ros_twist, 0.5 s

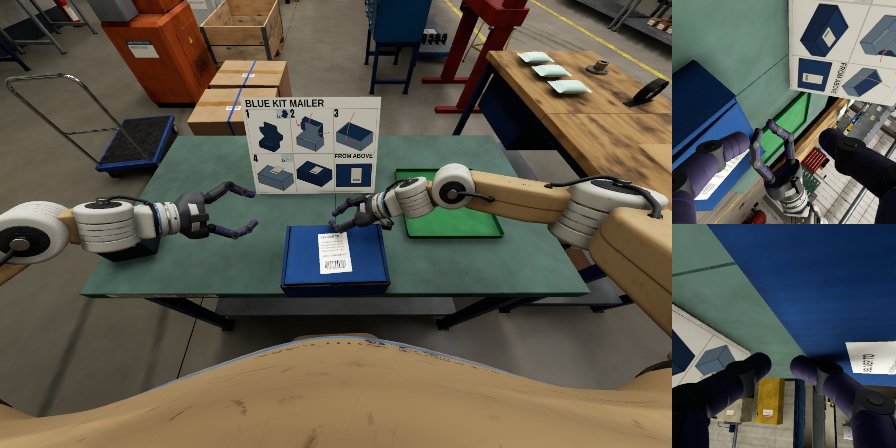R 441 -11 105, 27 69 -67, -94 35 -2, 13, tips 0 -17 146, 0 12 145. L 410 186 197, 51 -68 -53, 70 -2 71, 50, tips 0 33 146, 0 -33 147. Base. Head -2 56. Camera 87 -1 614, 55 -2 -83, -4 -100 0

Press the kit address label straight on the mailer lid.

right_twist: {linear: {x: -0.034, y: 0.005, z: 0.049}, angular: {x: 0.00, y: 0.00, z: 0.01}}
right_gripper: {position: 0.025}
right_thumb: {thumb_x: 0.000, thumb_y: 0.000, thumb_z: 0.000}
right_index: {index_x: 0.000, index_y: 0.003, index_z: -0.001}
left_twist: {linear: {x: -0.085, y: -0.024, z: -0.032}, angular: {x: -0.07, y: -0.16, z: -0.28}}
left_gripper: {position: 0.025}
left_thumb: {thumb_x: 0.000, thumb_y: -0.021, thumb_z: -0.001}
left_index: {index_x: 0.000, index_y: 0.024, index_z: -0.001}
cmd_vel: {linear: {x: 0.000, y: 0.000}, angular: {z: 0.000}}
head: {pan: 0.00, tilt: 0.00}
